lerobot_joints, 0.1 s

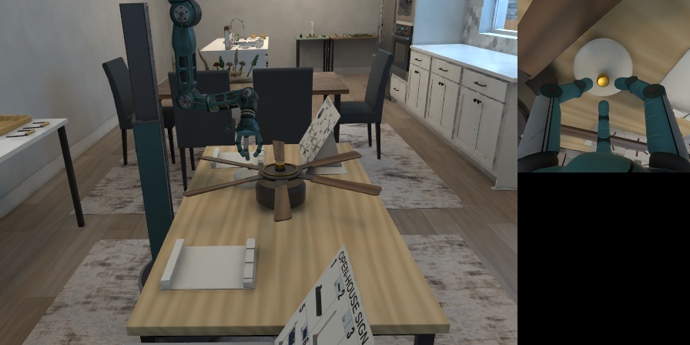R joints 19 -10 110 -40 -97 -97, 285 -145 127, 0 1 -100, 31 95 1, 40, tips 0 -28 152, 24 14 153, -25 14 153. Torso joints 811. Base. Camera 47 -1825 723, 15 92 -37, 98 -18 -3
{"j1.pos": 19.2, "j2.pos": -9.7, "j3.pos": 109.5, "j4.pos": -39.9, "j5.pos": -97.0, "j6.pos": -97.3, "grip.pos": 27, "thumb_x.pos": 0.0, "thumb_y.pos": -28.0, "thumb_z.pos": 152.4, "index_x.pos": 24.4, "index_y.pos": 14.1, "index_z.pos": 152.7, "middle_x.pos": -24.6, "middle_y.pos": 14.2, "middle_z.pos": 152.7, "t1.pos": 811.0, "forward.pos": 0.0, "left.pos": 0.0, "turn_left.pos": 0.0}

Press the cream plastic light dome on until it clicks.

{"j1.pos": 19.2, "j2.pos": -9.8, "j3.pos": 108.3, "j4.pos": -39.9, "j5.pos": -96.0, "j6.pos": -96.5, "grip.pos": 27, "thumb_x.pos": 0.0, "thumb_y.pos": -28.0, "thumb_z.pos": 152.4, "index_x.pos": 24.5, "index_y.pos": 14.2, "index_z.pos": 152.6, "middle_x.pos": -24.6, "middle_y.pos": 14.3, "middle_z.pos": 152.7, "t1.pos": 810.9, "forward.pos": 0.1, "left.pos": 0.0, "turn_left.pos": 0.0}
